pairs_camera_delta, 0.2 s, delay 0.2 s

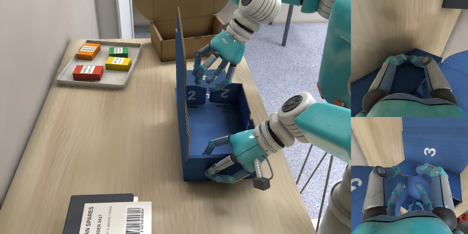R 72 -92 887, -53 72 45, 66 68 -31, 42, tips 0 -28 123, 27 0 123, 0 28 123, -27 0 123. L 74 111 742, -71 51 48, -50 11 -86, 13, tips 0 7 122, 6 0 122, 0 -20 120, -19 0 121. Base. Camera 573, 0 -79 -61

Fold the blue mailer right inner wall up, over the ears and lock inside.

R: position x=+0 y=-17 z=+16 rotation rx=-4.4 ry=+5.8 rz=-10.2 grip=+2 thumb thumb_x=+0 thumb_y=-1 thumb_z=+0 index index_x=+1 index_y=+0 index_z=+0 middle middle_x=+0 middle_y=+2 middle_z=+0 ring ring_x=+0 ring_y=+0 ring_z=+0 | L: position x=+0 y=+13 z=+9 rotation rx=-0.4 ry=-0.5 rz=+2.0 grip=-13 thumb thumb_x=+0 thumb_y=-8 thumb_z=-5 index index_x=-12 index_y=+0 index_z=-7 middle middle_x=+0 middle_y=+6 middle_z=-2 ring ring_x=+7 ring_y=+0 ring_z=-3 | base forward=+0 left=+0 turn_left=+0.0
